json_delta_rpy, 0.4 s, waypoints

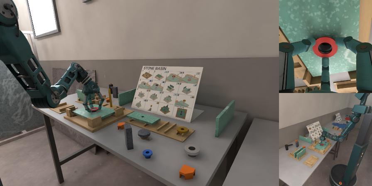R 374 286 62, 1 -1 -100, -92 40 -1, 51, tips 0 -33 153, 29 17 153, -30 17 152. Base. Camera 224 -661 383, 42 87 -26, 89 -45 -7

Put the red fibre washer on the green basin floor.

{"arm": {"position": {"x": -0.1, "y": -0.2, "z": -4.5}, "grip": 0.32, "thumb": {"thumb_x": 0.0, "thumb_y": -0.1, "thumb_z": 0.0}, "index": {"index_x": -0.6, "index_y": -0.5, "index_z": -0.1}, "middle": {"middle_x": 0.5, "middle_y": -0.5, "middle_z": 0.0}}}
